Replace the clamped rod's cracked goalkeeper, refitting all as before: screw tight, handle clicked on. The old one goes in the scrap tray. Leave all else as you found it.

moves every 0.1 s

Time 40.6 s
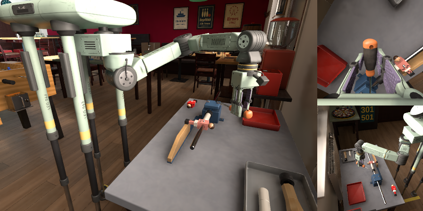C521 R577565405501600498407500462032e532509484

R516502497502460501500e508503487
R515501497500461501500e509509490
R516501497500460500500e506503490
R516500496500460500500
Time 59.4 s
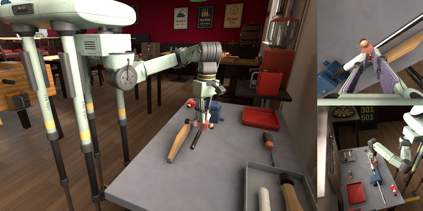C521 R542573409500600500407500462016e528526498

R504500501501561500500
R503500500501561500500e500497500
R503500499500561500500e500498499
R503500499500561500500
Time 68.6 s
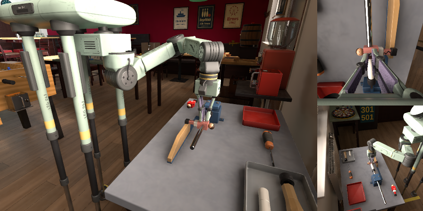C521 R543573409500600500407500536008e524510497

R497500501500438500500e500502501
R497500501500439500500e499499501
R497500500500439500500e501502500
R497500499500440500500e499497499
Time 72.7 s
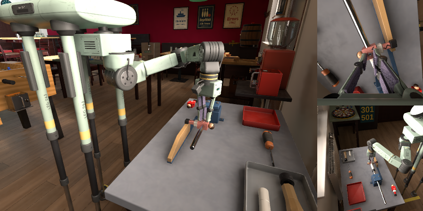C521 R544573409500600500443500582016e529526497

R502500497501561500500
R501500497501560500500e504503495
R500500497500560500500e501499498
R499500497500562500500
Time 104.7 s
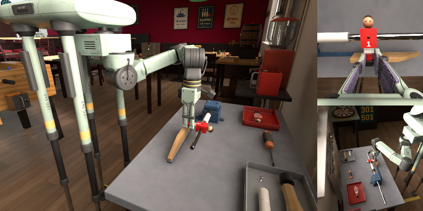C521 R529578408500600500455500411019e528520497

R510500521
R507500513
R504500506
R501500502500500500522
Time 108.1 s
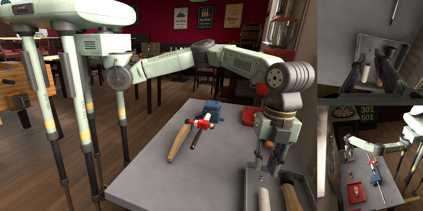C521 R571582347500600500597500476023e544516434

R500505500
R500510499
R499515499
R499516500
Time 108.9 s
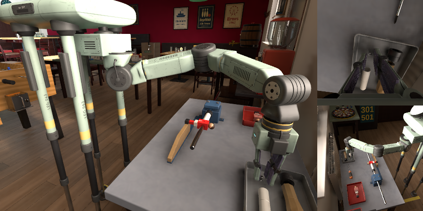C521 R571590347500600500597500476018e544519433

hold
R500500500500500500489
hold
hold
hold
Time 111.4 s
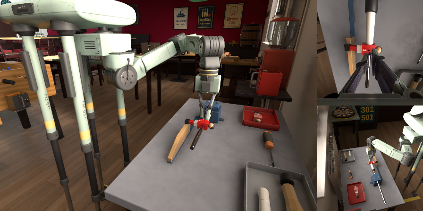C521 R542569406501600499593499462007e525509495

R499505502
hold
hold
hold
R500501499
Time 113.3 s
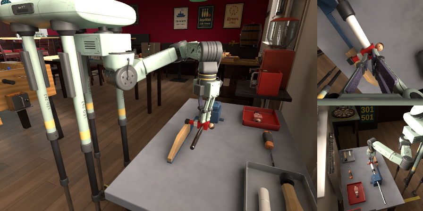C521 R541573407500600499548500412007e527517496

R499501503500562500500
R500501504500562500500e504523502
R501501504500561500500e502515502
R501501504500562500500e499504502
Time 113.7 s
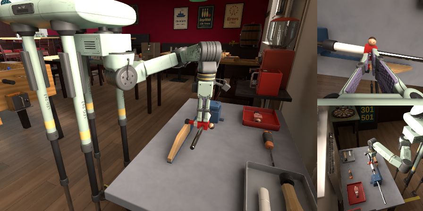C521 R541573408500600499461499408007e529525497

R502501503500562500500e500505501
R503501503500561500500e498499502
R503501502500562500500e499499501
R504501501500562499500e500501500
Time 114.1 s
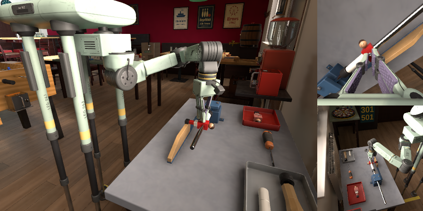C521 R542573409499600499404499473007e528525498

R504501501500562499500e500499499
R504501500500561500500e501502500
R504501499500561500500e501498498
R503501498500562499500e501499498
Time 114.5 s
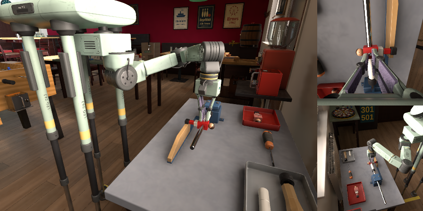C521 R544573409499600499419500558007e528525497

R503501498500560499500
R502501497500561500500e502499497
R502501497500561500500e502497496
R501501497500561499500
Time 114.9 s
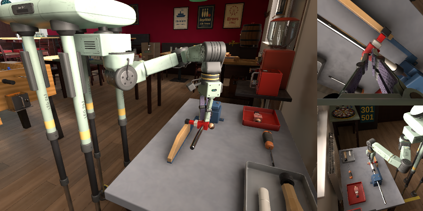C521 R544573408499600500494500600007e529525496

R500501497500561499500e501498498
R499501497500562500500
R499501497500560500500e504509497
R498501498500558500500
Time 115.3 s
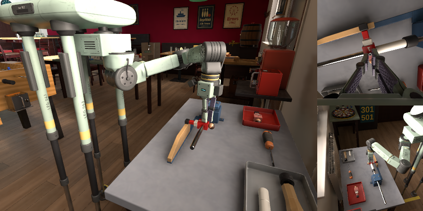C521 R544573407499600500574501568007e531527495

R499501499500537499500
R500501500500515500500
hold
hold
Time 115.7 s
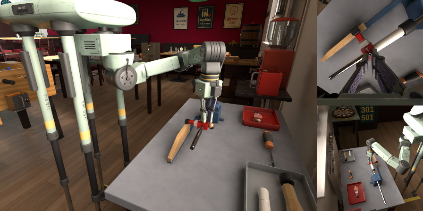C521 R544573406499600500587501549007e532530494

R500501500500499500508
hold
hold
hold
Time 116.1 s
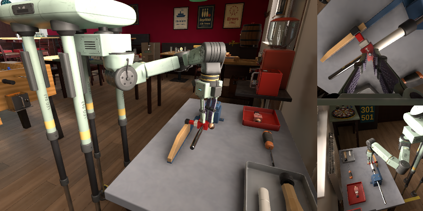C521 R544573406499600500587501549016e532530494

R500500500500496499500
R501500501500475499500
R502500502500452500500
R502500503500441501500
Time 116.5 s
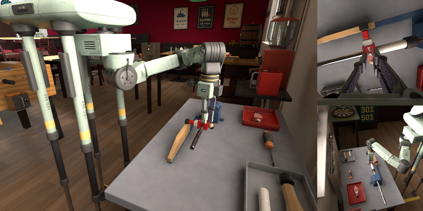C521 R544574407500600500556500583016e531527495

R502499503500439500500
R501499503500440500500
R500500503500439500500
R499500504500439500500e490478505
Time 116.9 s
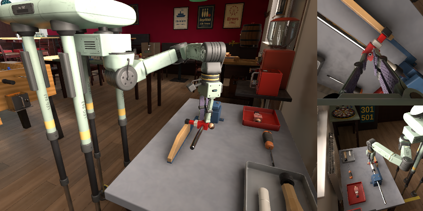C521 R544573408500600500470500595016e528520496

R498500503500440500500e489475504
R498500503500440500500
R498500502500439500500e492484502
R497500501500438500500e497496502
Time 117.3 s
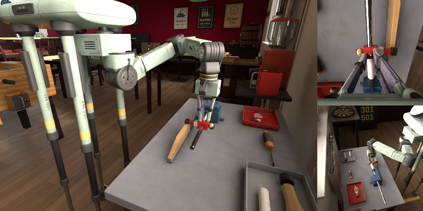C521 R544573409500600500407500536016e524510497

R496500500500439500500e499500502
R497500500500439500500e500501501
R497500499500439500500
R497500498500439500500e500499500
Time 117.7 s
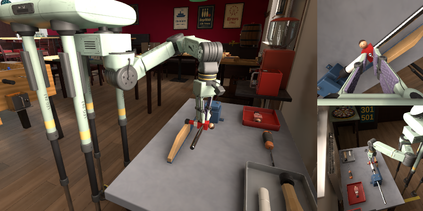C521 R542573409500600500413500450016e523509498

R497499498500438500500e501502500
R498500498500439500500e503505499
R499500497500440500500e501499498
R499500497500440500500e502501498
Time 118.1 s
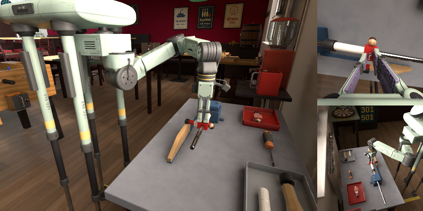C521 R541573408500600500484500401016e524510497

R500499497500439500500e502499497
R501499497500438500500e503501497
R502500497500439500500e504504497
R502500497500438500500e503502497
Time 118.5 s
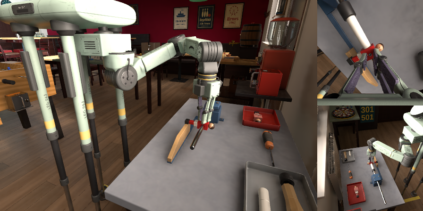C521 R542573407500600500568500426016e525510496

R502500498500443500500
R501500499500464500500
R501500500500486500492
hold
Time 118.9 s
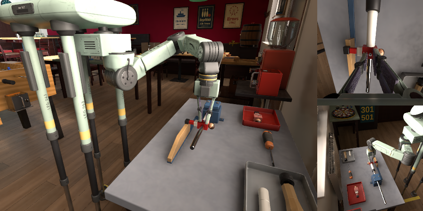C521 R542573406500600500593500462011e524507495

hold
hold
hold
R500500500500500500497
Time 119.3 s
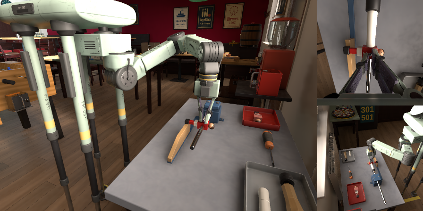C521 R542573406500600500592500462008e524507495

R500500500500504500500
R499500500500525500500
R498500501500548500500
R498500502499558500500e507527505
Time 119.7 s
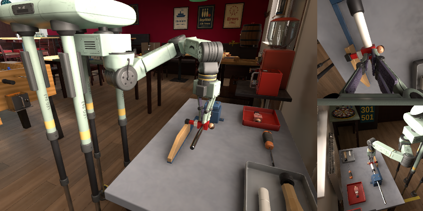C521 R542573407500600500566500425007e525511495

R498500503499561500500
R499500503500561500500
R499500503500562500500
R500500503500561500500
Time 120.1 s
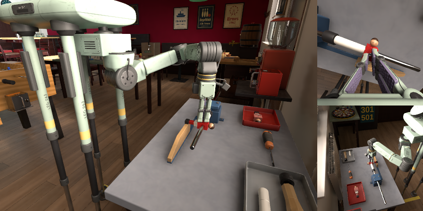C521 R541573408500600500482499402007e528521497

R501500503500560500500
R502500503500560500500e500506502
R502500503500561500500
R503500502500562500500e499500502
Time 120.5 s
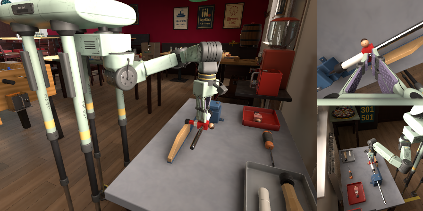C521 R542573409500600500412500453007e529526497

R503500502500560500500e498497502
R503500501500561500500
R504500500500561500500e500498500
R504500500500562500500e500497500
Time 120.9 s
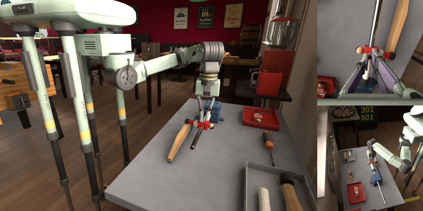C521 R543573409499600499408499538007e529526497

R503500499500562499500e501500499
R503500498500562499500e501498498
R503500498500562499500
R502500497500561499500e502500498
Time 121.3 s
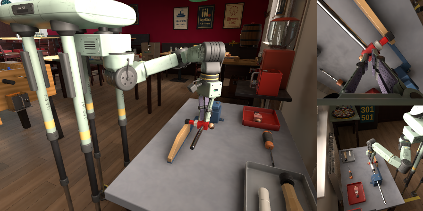C521 R544573408500600500473500596007e529526496

R501500497500560500500e501496498
R501500497500561500500
R500500497500562500500e502501498
R499500497499562499500e500497499
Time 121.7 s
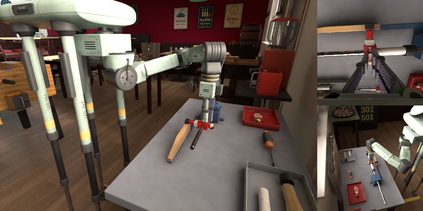C521 R544573407499600500558500581007e530526495

R499500498499558499500
R499500498500536500500
R500500499500514500500
hold
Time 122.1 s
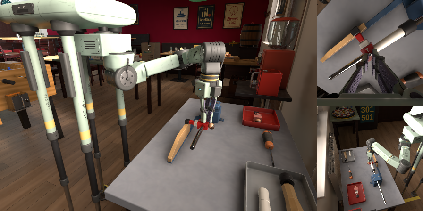C521 R543573406499600500587501549007e531527495

hold
R501500500500499500508
hold
hold
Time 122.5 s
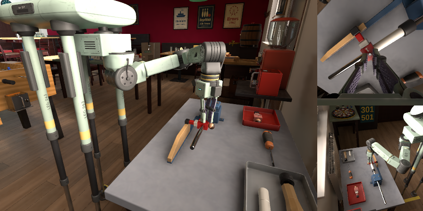C521 R544573406499600500587501549016e531527495

hold
R500500500500496500500
R501500501500475500500
R502500502500453500500
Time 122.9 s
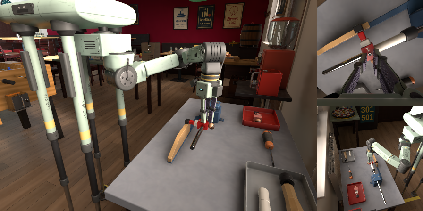C521 R544573407499600500573501569016e531526495

R502500502500442500500
R501500503500438500500
R500500503500439500500
R500499503500439500500e490476503
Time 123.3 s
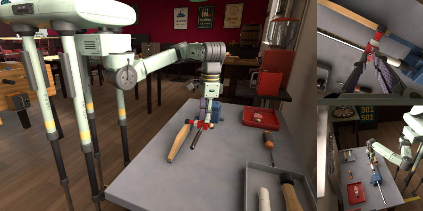C521 R544573408500600500493500600016e528519496

R499499503500439500500
R499500504500438500500
R498500503500439500500e495491503
R497500502500438500500e497496502
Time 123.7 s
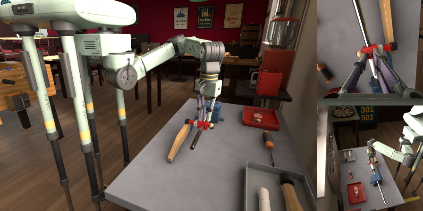C521 R544573409500600500417500556016e524510497

R497500501500439500500e499501502
R497500501500439500500e498499502
R497500500500438500500e499498501
R496500499500440500500e499497500
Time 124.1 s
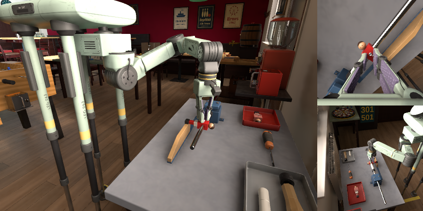C521 R542573409500600500405500470016e523510498

R497500498500440500500e500499500
R498500498500439500500e501500499
R498500498500439500500e503505499
R498500497500440500500e502500498
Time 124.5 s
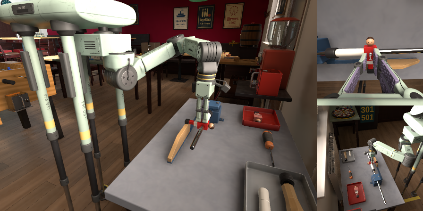C521 R541573408500600500464500407016e524510497

R499500496500440500500e502500499
R500500496500439500500e502498497
R501500497500438500500e503503498
R502500497500439500500e502500498
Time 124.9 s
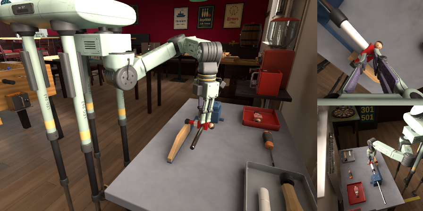C521 R541573407500600500550500413016e525510496

R502500497500439500500e502501499
R502500498500443500500e501499498
R502500499500463500500
R501500500500486500492
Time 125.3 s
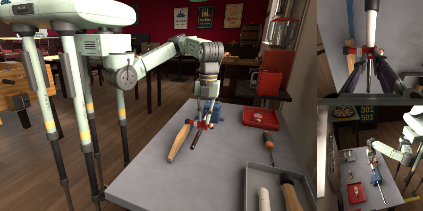C521 R542573406500600500593500462016e525510495

hold
hold
hold
hold
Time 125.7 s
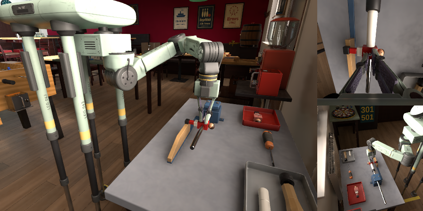C521 R542573406500600500593500462008e525509495

R500500500500501500497
R500500500500505500500
R499500501500525500500
R498500501500547500500
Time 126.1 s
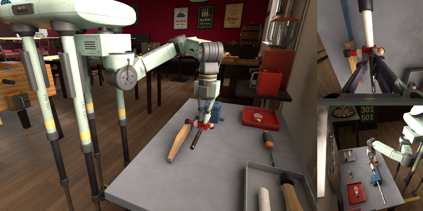C521 R542573407500600500581500441007e525511495

R498500502500559500500
R498500503499561500500e506526504
R499500503499561500500
R500500503500560500500
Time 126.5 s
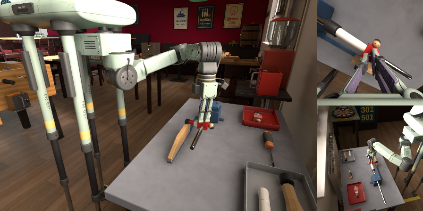C521 R541573408500600499504499400007e528521497

R500500503500560500500
R501500503500561500500e501511502
R502500503500561500500e499503502
R502500503500562500500
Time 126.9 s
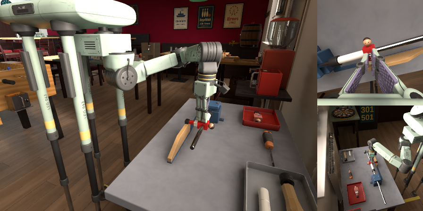C521 R542573409499600500426499433007e529525497

R503500502500562500500e498497503
R503500502500562500500
R503500501500561499500e500499499
R504500500500562499500e500498499
